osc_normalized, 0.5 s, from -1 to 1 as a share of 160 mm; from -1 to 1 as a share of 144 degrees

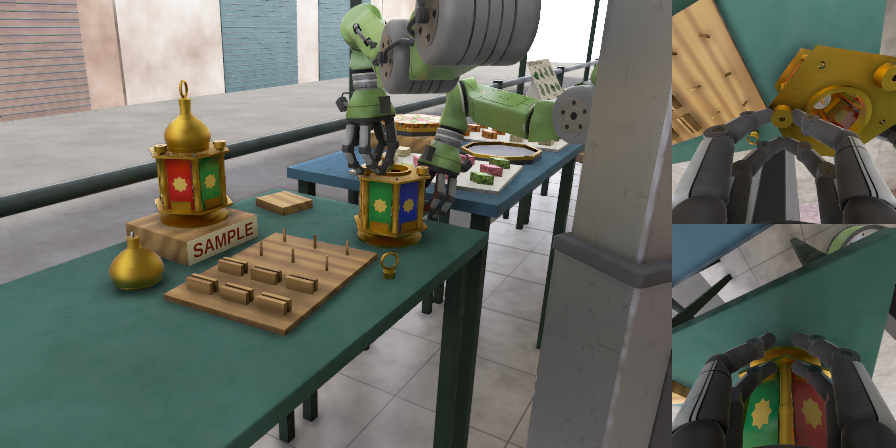R 491 -45 41, -7 37 -93, -98 -18 0, 16, tips 19 -16 146, 18 16 147, -18 16 146, -18 -16 146. L 445 103 162, -12 -3 -99, 29 -96 0, 16, tips 18 14 146, 18 -18 146, -18 -4 146, -18 5 146. Base. Camera -495 582 422, 87 -37 -34, -39 -92 0

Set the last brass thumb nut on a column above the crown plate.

[0.002, -0.003, -0.003, 0.000, 0.000, 0.000, 0.74, 0.000, 0.000, 0.000, 0.000, 0.000, 0.000, 0.000, 0.000, 0.000, 0.000, 0.000, 0.000, -0.003, 0.061, -0.001, -0.004, -0.002, -0.234, 0.98, 0.000, 0.000, 0.000, 0.000, 0.000, 0.000, 0.000, 0.000, 0.000, 0.000, 0.000, 0.000, 0.000, 0.000, 0.000]
